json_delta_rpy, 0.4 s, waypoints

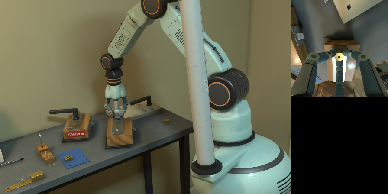R 494 57 82, 0 0 -100, -94 -33 0, 20, tips 0 -19 146, 16 9 146, -16 9 146. Base. Camera -555 888 654, 68 -65 -35, -71 -70 -6

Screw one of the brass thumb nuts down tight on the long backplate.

{"arm": {"position": {"x": 0.0, "y": 0.0, "z": 5.2}, "rotation": {"roll": 0.0, "pitch": 0.0, "yaw": 28.7}, "grip": 0.20, "thumb": {"thumb_x": 0.0, "thumb_y": -2.8, "thumb_z": 0.2}, "index": {"index_x": 2.7, "index_y": 1.4, "index_z": 0.3}, "middle": {"middle_x": -3.0, "middle_y": 1.6, "middle_z": 0.3}}, "base": {"forward": 0.1, "left": 0.1, "turn_left": 0.0}}
